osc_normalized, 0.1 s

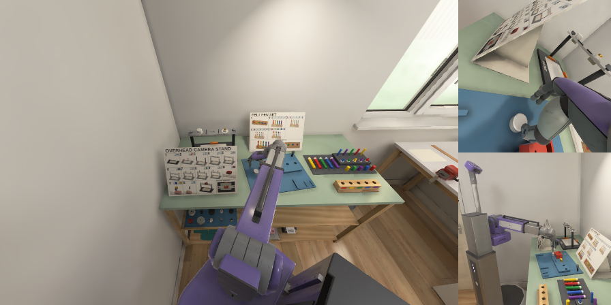R 333 -519 893, 1 0 -100, 94 33 1, 50, tips 15 15 122, 24 80 123, 6 80 123, -9 32 78, -18 32 70. Base. Head -49 44. Camera 9 107 1668, 48 -54 -69, -75 -66 0

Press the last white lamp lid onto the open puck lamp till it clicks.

[-0.017, -0.009, -0.025, 0.003, -0.001, 0.006, -0.08, 0.000, 0.000, 0.000, 0.000, 0.000, 0.000, 0.000, 0.000, 0.000, 0.000, 0.000, 0.000, 0.000, 0.000, 0.000, 0.000, 0.000, 0.000, 0.000, 0.000]
